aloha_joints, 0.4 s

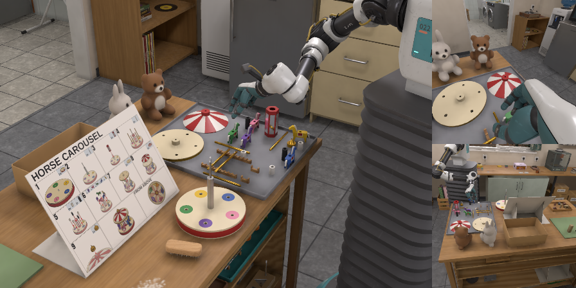R joints -33 50 123 -3 -99 157, 269 -521 961, 45 -27 -85, -51 -86 0, 14, tips 15 26 125, 15 68 125, 6 43 74, -10 40 66, -22 39 59. Torso joints 455. Base. Camera 1393 631 1860, -57 -62 -54, -74 67 0
[-0.575, 0.875, 2.149, -0.060, -1.720, 2.741, 0.15, 0.015, 0.026, 0.125, 0.015, 0.068, 0.125, 0.006, 0.043, 0.074, -0.010, 0.040, 0.066, -0.022, 0.039, 0.059, 0.455, 0.000, 0.000, 0.000]

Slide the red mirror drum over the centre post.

[-0.561, 0.871, 2.129, -0.055, -1.709, 2.728, 0.15, 0.015, 0.026, 0.125, 0.015, 0.068, 0.125, 0.006, 0.044, 0.074, -0.010, 0.040, 0.066, -0.022, 0.039, 0.059, 0.455, -0.042, 0.050, -0.187]
